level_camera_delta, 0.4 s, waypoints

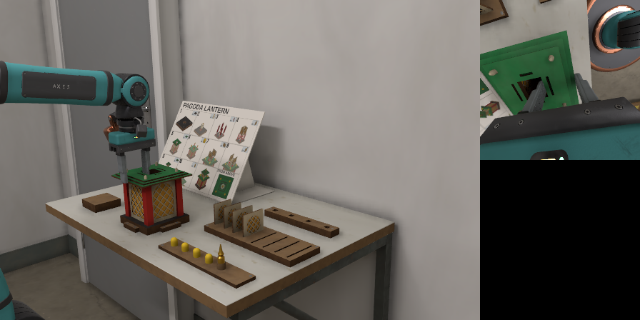R -284 359 1269, 0 100 0, -74 0 -68, 55. Camera 502, -1 25 97, 100 2 0

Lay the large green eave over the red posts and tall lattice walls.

R500501500500500500511
